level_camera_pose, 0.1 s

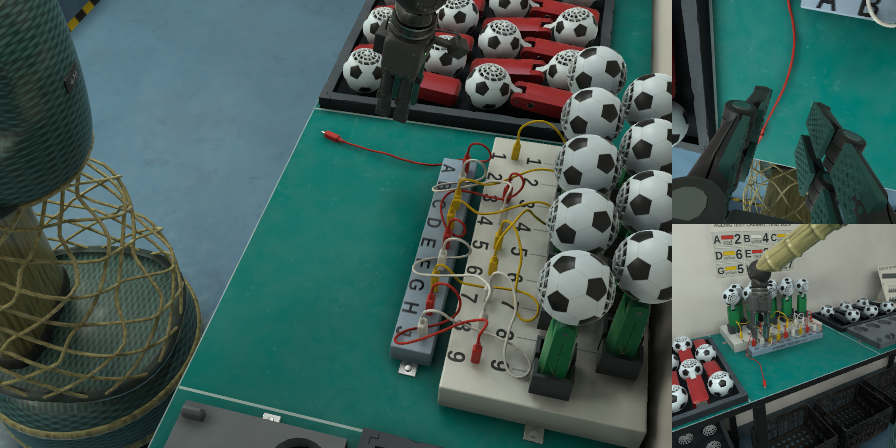R 61 743 969, -12 98 17, -41 10 -91, 32. Camera 889, -4 73 69, 100 5 0
R515686492488598517459510409032

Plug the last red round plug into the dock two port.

R511686496474593524456510411032
